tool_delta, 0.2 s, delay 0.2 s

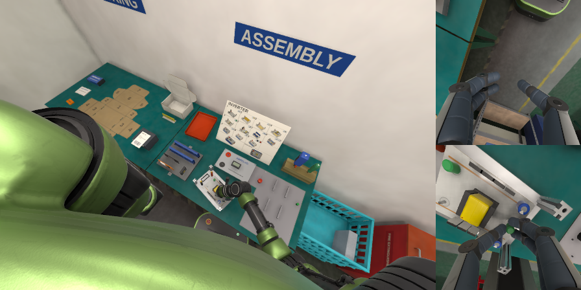R 36 966 190, 0 100 0, 99 0 -14, 3, tips 0 -11 145, 12 9 147, -12 10 146. L -557 866 249, 0 100 0, -14 0 -99, 29, tips 0 24 145, 12 -22 146, -12 -22 146. Base. Camera 1015, 0 87 49, 100 0 0

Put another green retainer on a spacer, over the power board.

R501500512500500500497t500503499i500496498m500497499 L500500500500500500501t500500500i500500500m500500500 B500500500
